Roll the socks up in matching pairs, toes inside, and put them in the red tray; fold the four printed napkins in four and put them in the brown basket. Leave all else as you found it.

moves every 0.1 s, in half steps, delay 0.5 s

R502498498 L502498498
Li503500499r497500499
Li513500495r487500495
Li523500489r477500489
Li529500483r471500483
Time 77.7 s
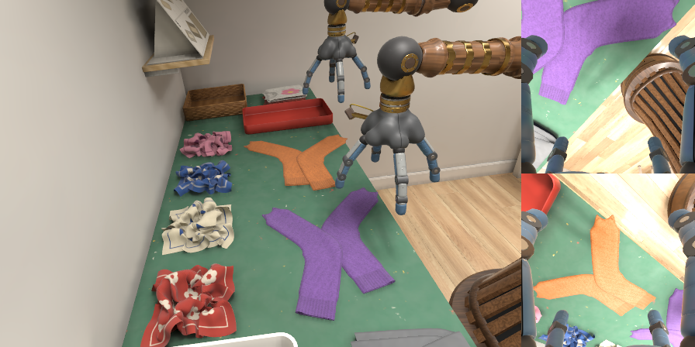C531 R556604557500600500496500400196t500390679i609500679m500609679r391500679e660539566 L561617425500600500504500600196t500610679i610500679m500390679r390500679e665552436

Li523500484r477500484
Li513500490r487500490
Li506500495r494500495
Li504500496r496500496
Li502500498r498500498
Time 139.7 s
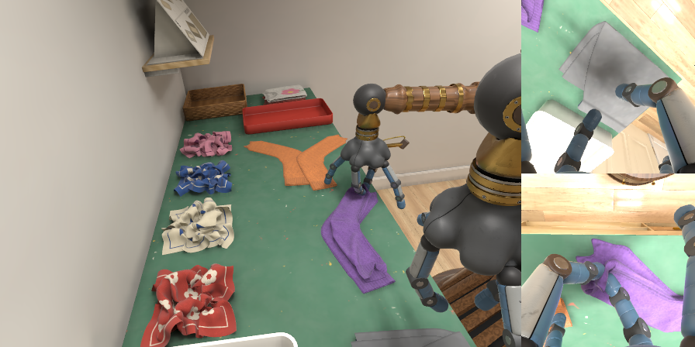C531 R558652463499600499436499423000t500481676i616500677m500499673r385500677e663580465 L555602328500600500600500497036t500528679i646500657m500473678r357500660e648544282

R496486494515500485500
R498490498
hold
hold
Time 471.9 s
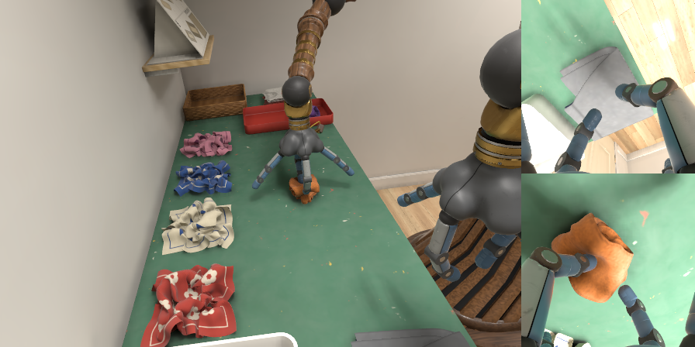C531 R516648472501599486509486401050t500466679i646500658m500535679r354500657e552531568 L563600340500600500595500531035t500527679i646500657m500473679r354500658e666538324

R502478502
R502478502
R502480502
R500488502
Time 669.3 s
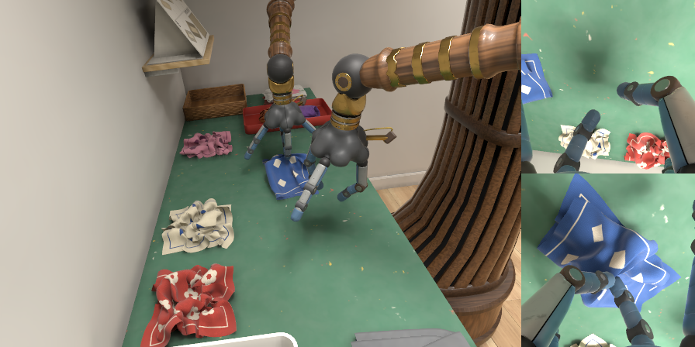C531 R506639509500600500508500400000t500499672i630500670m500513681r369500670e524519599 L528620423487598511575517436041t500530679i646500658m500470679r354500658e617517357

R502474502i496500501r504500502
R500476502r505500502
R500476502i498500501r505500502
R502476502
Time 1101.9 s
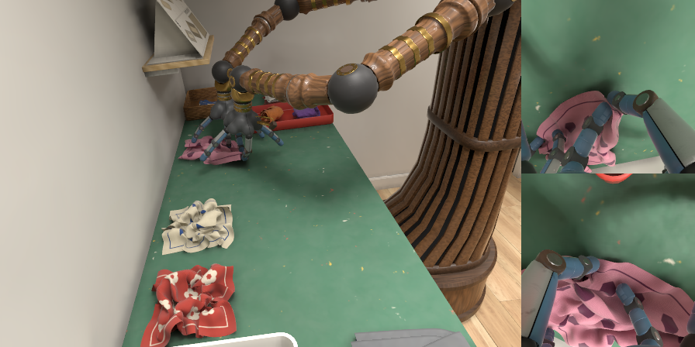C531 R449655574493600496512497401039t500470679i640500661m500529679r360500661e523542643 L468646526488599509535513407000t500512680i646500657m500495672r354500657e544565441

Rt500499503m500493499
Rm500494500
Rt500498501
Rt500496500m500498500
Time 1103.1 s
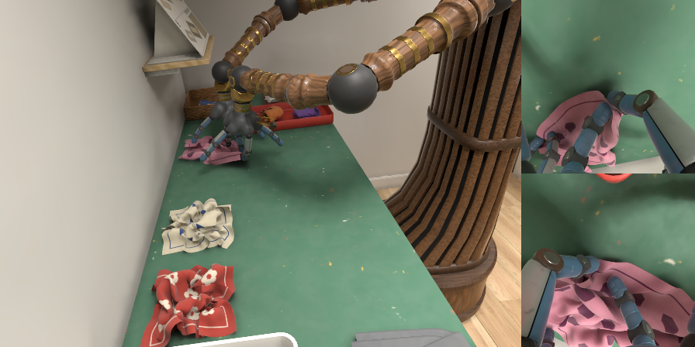C531 R449655574493600496512497401025t500468677i640500661m500512679r360500661e523542643 L468646526488599509535513407000t500512680i646500657m500495672r354500657e544565441

Rt500509500
Rt500504499m500499500
Rt500496498
Rt500490498
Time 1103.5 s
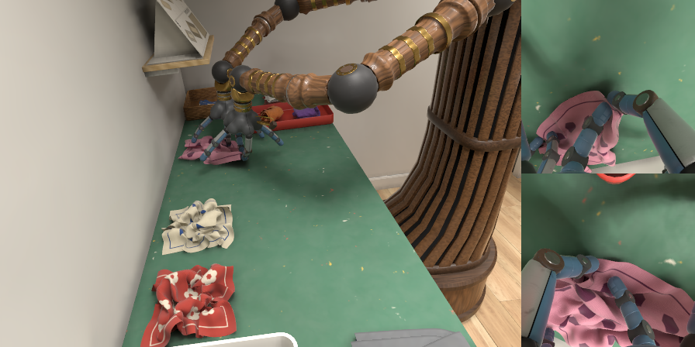C531 R449655574493600496512497401022t500471679i640500661m500513679r360500661e524542643 L468646526488599509535513407000t500512680i646500657m500495672r354500657e544565441

Rt500490498
Rt500489498
Rt500491500m500503501
R504500500t500498501m500505501
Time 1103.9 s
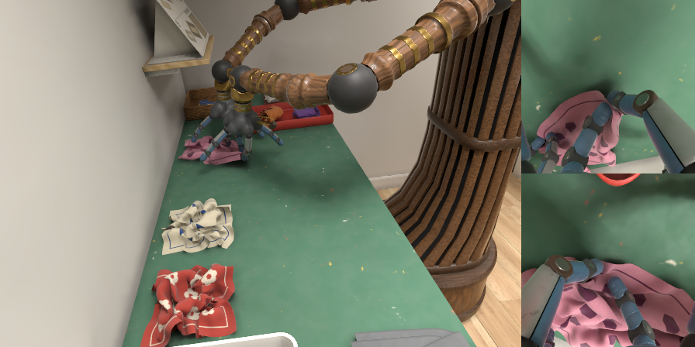C531 R449655574493600497512498401018t500476679i640500661m500513679r360500661e524542643 L468646526488599509535513407000t500512680i646500657m500495672r354500657e544565441

Rt500505502m501506502
Rt500508504m501507503
Rt500509503m500501501
Rt500509502m500497499
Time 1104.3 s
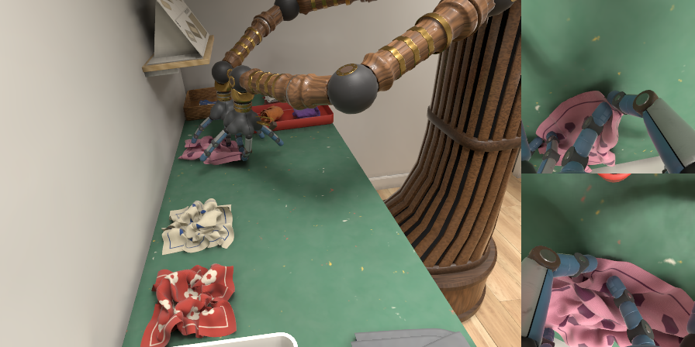C531 R449655574493600496512497401028t500463676i640500661m500511678r360500661e524542643 L468646526488599509535513407000t500512680i646500657m500495672r354500657e544565441

Rt500512499
Rt500512496
Rt500510493
Rt500495497
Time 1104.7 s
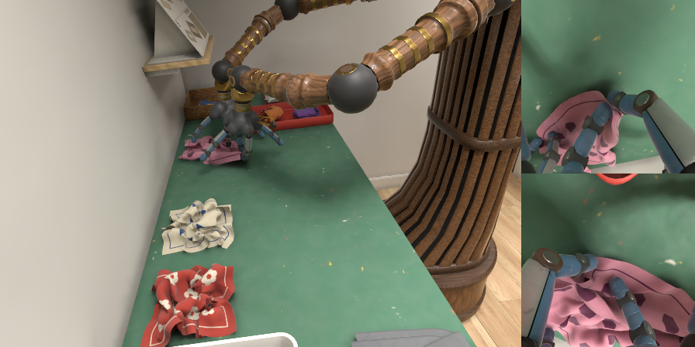C531 R449654575493600497511497401029t500468681i640500661m500517681r360500661e524542644 L468646526488599509535513407000t500512680i646500657m500495672r354500657e544565441

Rt500490498
Rt500490501m499502502
Rt500492503m499504503
Rt500497503m499505504
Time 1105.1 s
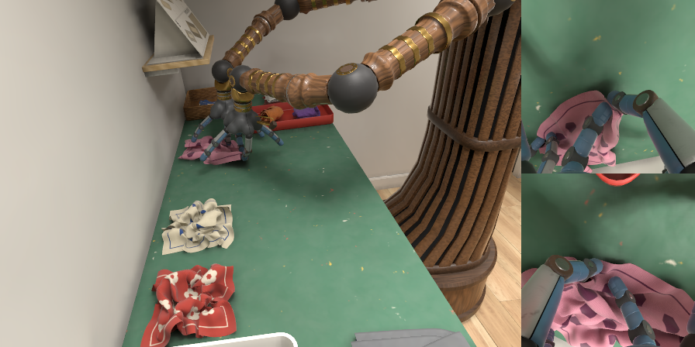C531 R449655574493600497512498401014t500480678i640500661m500513679r360500661e523542643 L468646526488599509535513407000t500512680i646500657m500495672r354500657e544565441

Rt500499503m500507504
Rt500501503m500507503
Rt500501503m500508503
Rt500501502m501506501
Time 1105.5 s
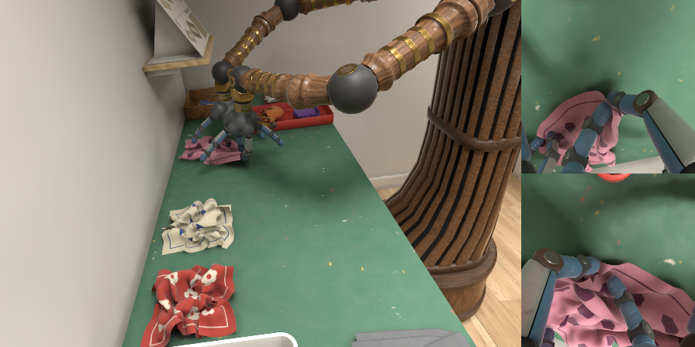C531 R449655574493600496512497401021t500470677i640500661m500511678r360500661e524542643 L468646526488599509535513407000t500512680i646500657m500495672r354500657e544565441

Rt500499501m501504500
Rt500496499m501499498
Rt500494498m500496498
Rt500492497m500495499
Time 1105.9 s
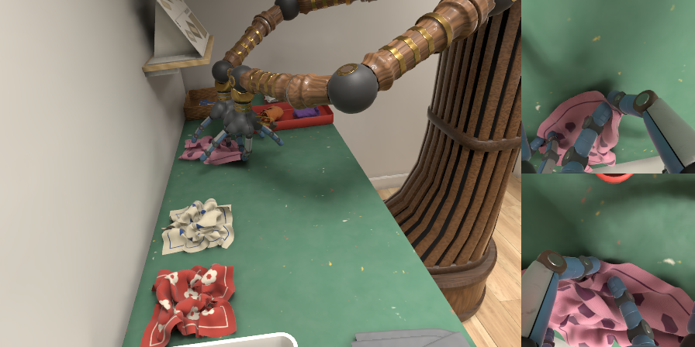C531 R449654574493600496512497401023t500472680i640500661m500515681r360500661e524542643 L468646526488599509535513407000t500512680i646500657m500495672r354500657e544565441

Rt500493498
Rt500497500m500497500
Rt500503502m499496499
Rt500505502m499495498
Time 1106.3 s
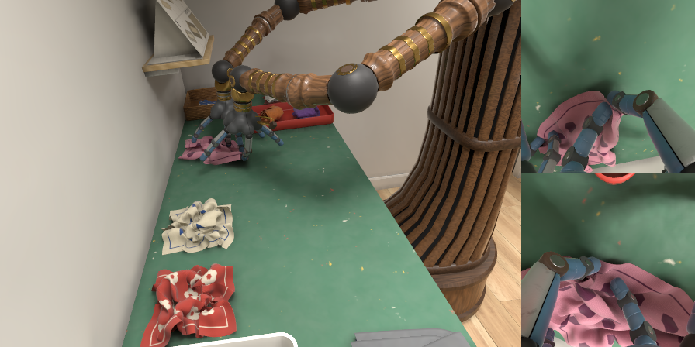C531 R449655574493600496512497401026t500471678i640500661m500516679r360500661e524542643 L468646526488599509535513407000t500512680i646500657m500495672r354500657e544565441

Rm499495498
Rt500505501m500500499
Rt500506501m500502500
Rt500506501m501503501
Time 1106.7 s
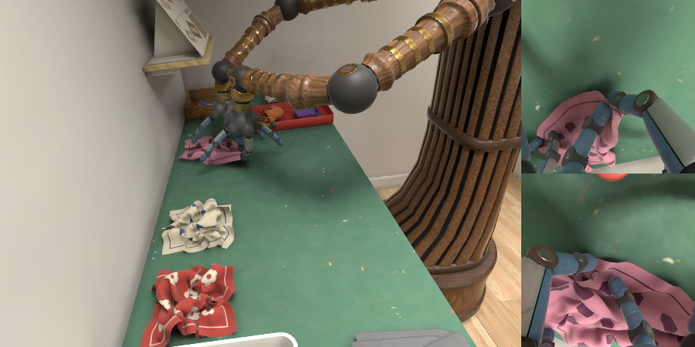C531 R449655573493600495512496401028t500466678i640500661m500513680r360500661e524542643 L468646526488599509535513407000t500512680i646500657m500495672r354500657e544565441

Rt500504500
Rt500502499
R504508494502500500500t500499497
R503508492508502500500t500497496
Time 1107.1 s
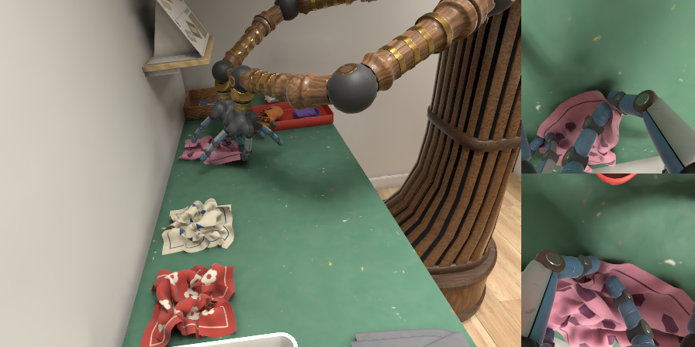C531 R449655574493600496512497401019t500472679i640500661m499510678r360500661e524542644 L468646526488599509535513407000t500512680i646500657m500495672r354500657e544565441

Rt500495497
R504502498502500502500t500496499m500503502
Rt500499502m500507504
R502500502t500501503m500510506
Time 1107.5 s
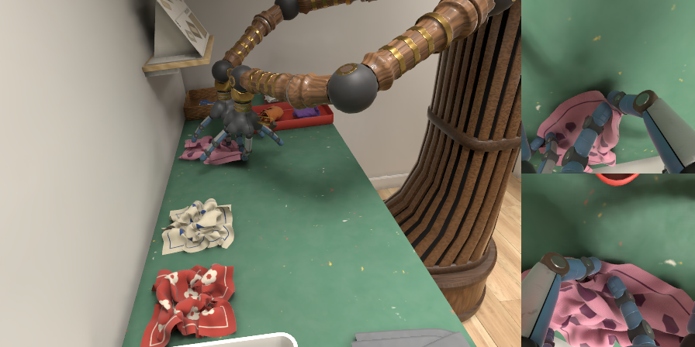C531 R449655575493600498511499401019t500473679i640500661m500512679r360500661e523542643 L468646526488599509535513407000t500512680i646500657m500495672r354500657e544565441

Rt500502502m500513507
Rt500502501m501516507
Rt500504501m501516507
Rt500510502
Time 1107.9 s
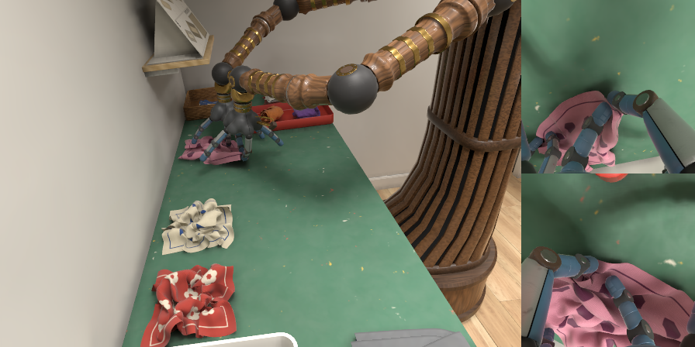C531 R449655573492600501511502401021t500468677i640500661m500508677r360500661e523541640 L468646526488599509535513407000t500512680i646500657m500495672r354500657e544565441

Rt500510501m501516507
Rt500511500m500515506
Rt500513498m500512504
Rt500514497m500511504
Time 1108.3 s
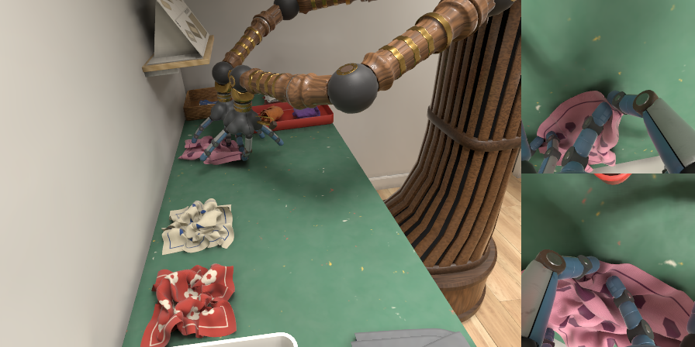C531 R449655574492600501511502401020t500472679i640500661m500511678r360500661e523541641 L468646526488599509535513407000t500512680i646500657m500495672r354500657e544565441

Rt500514497m500508504
Rt500515495m499507504
Rt500503497m500499501
Rt500502495m499499500
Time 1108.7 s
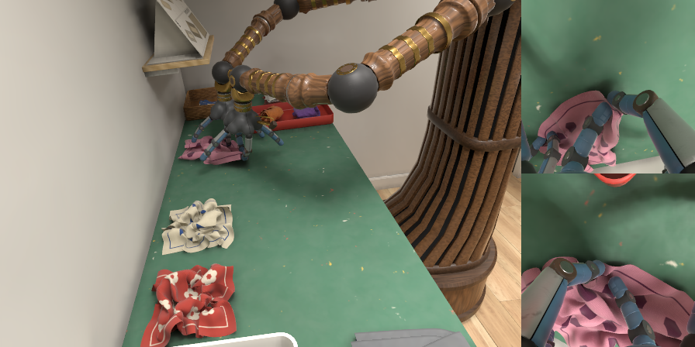C531 R449654575492600501511502401012t500482681i640500661m500514680r360500661e523541641 L468646526488599509535513407000t500512680i646500657m500495672r354500657e544565441

Rt500502496m499498500
Rt500506495
Rt500507497m499503503
Rt500511495m498505504
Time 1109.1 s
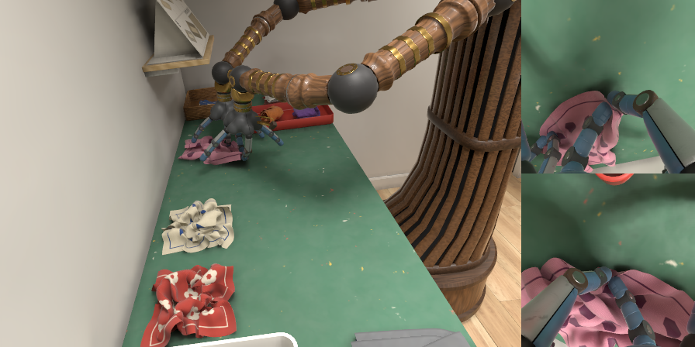C531 R449655574492600501511502401000t500493679i640500661m500513679r360500661e523541641 L468646526488599509535513407000t500512680i646500657m500495672r354500657e544565441

Rt500508496m498507504
Rm498509504
Rt500505497m498510504
Rt500504498m498511504
Rt500503498m499511504
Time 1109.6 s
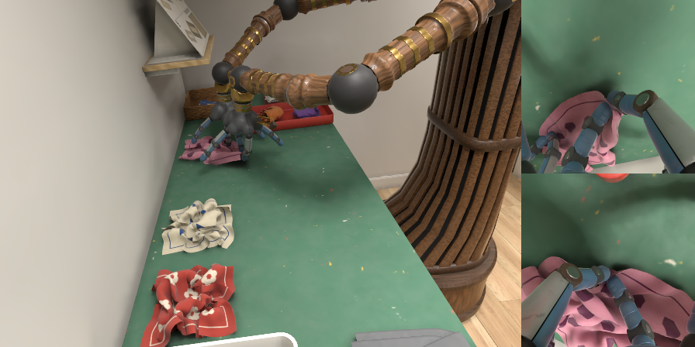C531 R449655573492600501511502401000t500490678i640500661m500510678r360500661e523541641 L468646526488599509535513407000t500512680i646500657m500495672r354500657e544565441

Rm499512504
Rm499511505
Rm499510505
Rm499506504
Rm499503503
Rm499499501
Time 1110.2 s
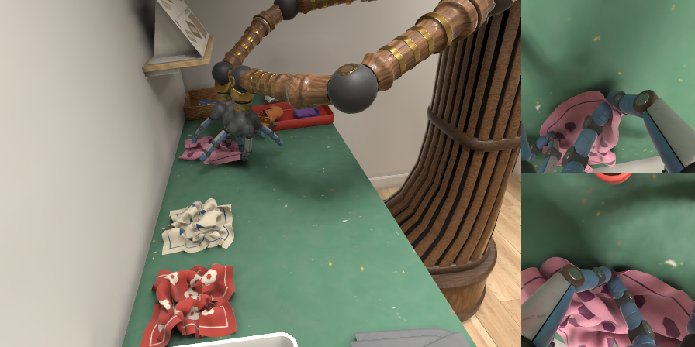C531 R449655574492600501511502401000t500492677i640500661m500512678r360500661e523541641 L468646526488599509535513407000t500512680i646500657m500495672r354500657e544565441

R502500498m499498501
R502498498
Rm500501501
Rm500503502
Rm500505502
hold
Rm500506501
Rm500503501
Rm500489494
Rm500488493
Rm500488493
hold
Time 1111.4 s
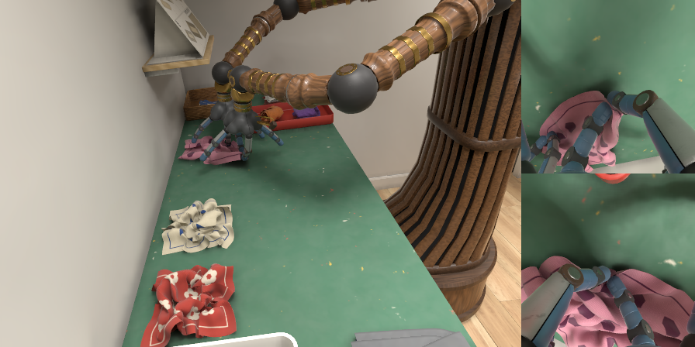C531 R449655574492600501511502401000t500491678i640500661m500511679r360500661e523541641 L468646526488599509535513407000t500512680i646500657m500495672r354500657e544565441

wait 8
R512492505498504502500e503494510 L506498496
R523484509494508504500e503484524 L509498491
R525480510494510504500e508488532 L511498489
R525480510494510504500e510490531 L511498489
R525484510494510504500 L511500489
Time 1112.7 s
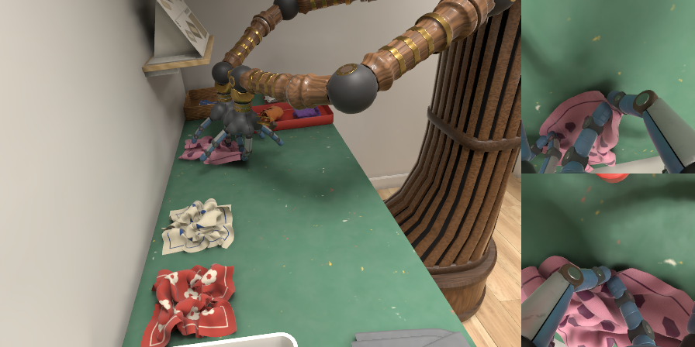C531 R449655573492600501511502401000t500491678i640500661m500511678r360500661e523541641 L468646526488599509535513407000t500512680i646500657m500495672r354500657e544565441

R521484509494510504500 L509498489
R514490505
hold
hold
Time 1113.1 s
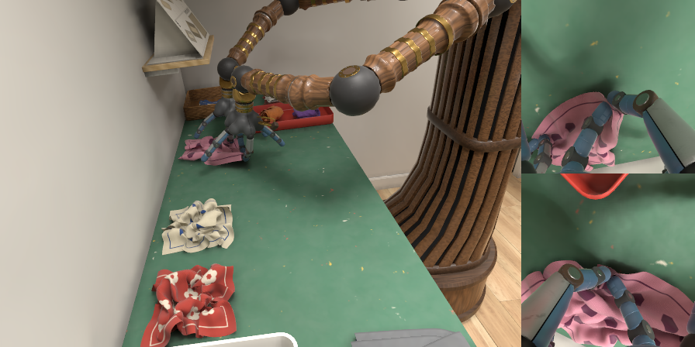C531 R454652575488599498504498400000t500491678i640500661m500511678r360500661e525536648 L469646524488599509535513407000t500512680i646500657m500495672r354500657e546566438

hold
hold
hold
hold
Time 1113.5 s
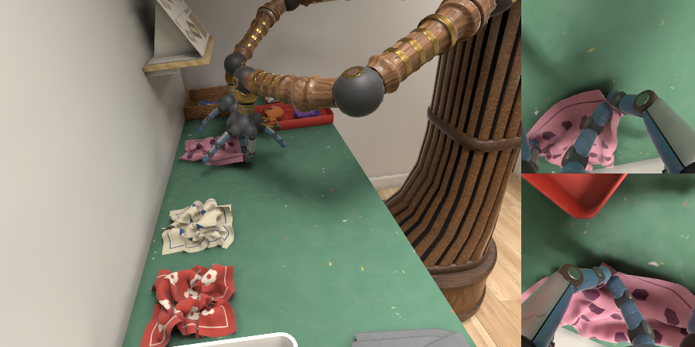C531 R456649577486599496500496400000t500491678i640500661m500511678r360500661e526534653 L470646522488599509535513407000t500512680i646500657m500495672r354500657e547566437

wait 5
R520488493498506498500 L513492489
R535480486498510498500 L523484479
R541476481498512498500 L527482476498500498500
R541476479498512496500e498486496 L529482476498498498500
R537478482498512494500 L527484478
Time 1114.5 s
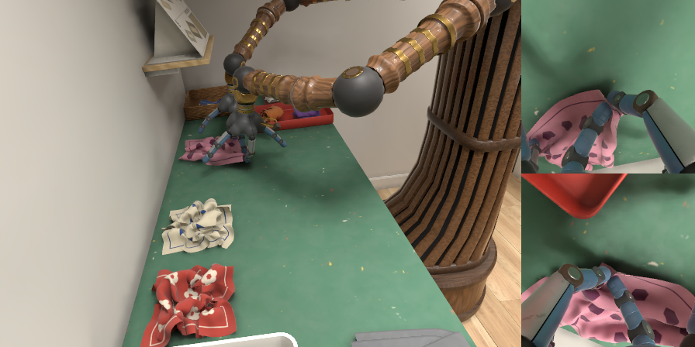C531 R456650577487599496500496400000t500491678i640500661m500511678r360500661e526535653 L470646522488599509535513407000t500512680i646500657m500495672r354500657e547566437

R537478482498510494500 L525484476498500498500e509490481
R539478484496510496500 L525484478498500496500e507486484
R539476484496512496500 L527482478
R539476484498512496500 L527482478498498498500
